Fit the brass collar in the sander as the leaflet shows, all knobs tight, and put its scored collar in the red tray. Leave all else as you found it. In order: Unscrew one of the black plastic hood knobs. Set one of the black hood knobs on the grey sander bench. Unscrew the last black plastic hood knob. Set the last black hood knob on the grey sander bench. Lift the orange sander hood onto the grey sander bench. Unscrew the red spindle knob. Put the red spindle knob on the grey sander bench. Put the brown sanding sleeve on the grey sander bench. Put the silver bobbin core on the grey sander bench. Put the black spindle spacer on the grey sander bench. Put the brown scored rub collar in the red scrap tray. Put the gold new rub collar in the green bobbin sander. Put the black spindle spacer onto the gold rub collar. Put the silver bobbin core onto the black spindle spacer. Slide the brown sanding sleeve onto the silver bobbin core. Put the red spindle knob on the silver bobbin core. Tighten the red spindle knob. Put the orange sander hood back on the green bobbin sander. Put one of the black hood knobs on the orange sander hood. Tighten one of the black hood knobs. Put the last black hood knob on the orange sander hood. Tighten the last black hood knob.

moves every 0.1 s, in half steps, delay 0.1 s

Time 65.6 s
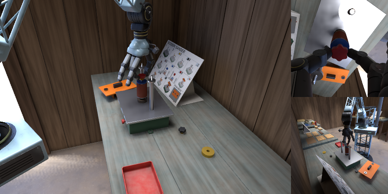C531 R495603474500600500429500430030t500472676i530604672m500526678r470605671e441468397

R500500498500478502500i500494503r500492504e523506480
R500500500500482502500e529508476
R502498500500492500500
Ri500497501r500497501
hold
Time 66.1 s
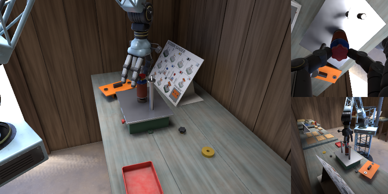C531 R495602474500600500440500420030t500472676i530598675m500526678r470596676e445469393

Ri500497501
R500492498e504498489
R498478500500502500500e509496478
R503460493500504500500e507494467
R506444487500506500500e500488458
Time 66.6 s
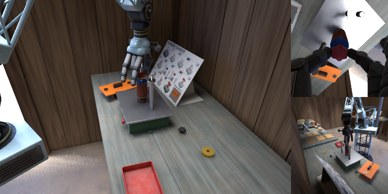C531 R495599474500600500439500421030t500472676i530595676m500526678r470594676e446468389

R508442474500508500500
R513450462500508502500
R516464447500508502500
R522474428500510500500
R527486411500514500500
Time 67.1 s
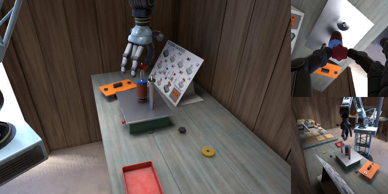C531 R498587463500600500433500426030t500472676i530595676m500526678r470594676e440462379

R532498400500516500500
R535510396500518500500e491490451
R533520396498518500500e501496451
R530532405498518502500e510502456
R523540424498516502500e520506461
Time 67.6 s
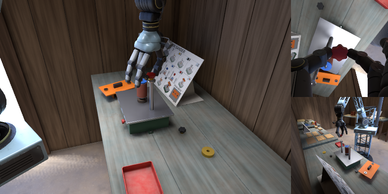C531 R507589436500600500422500437030t500472676i530595676m500526678r470594676e438460366

R518548443498514500500e526510472
R512556460500512500500
R507566477500514500500
R502578490498514498500
R502590498498514498500
